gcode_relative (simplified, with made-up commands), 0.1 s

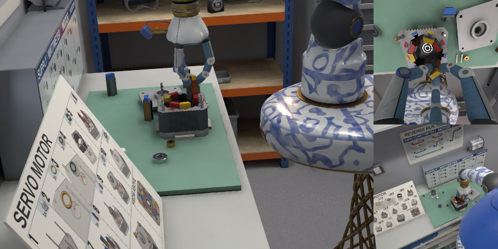R 383 -22 125, -2 -2 -100, -56 -83 3, 17, tips 0 -16 145, 15 9 146, -15 9 146. Base. Camera 451 1180 583, -4 -90 -43, -100 7 -5

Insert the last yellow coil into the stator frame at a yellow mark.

G91 G1 X0.0 Y0.1 Z-1.8 A0.0 B0.0 C0.0 S2.7
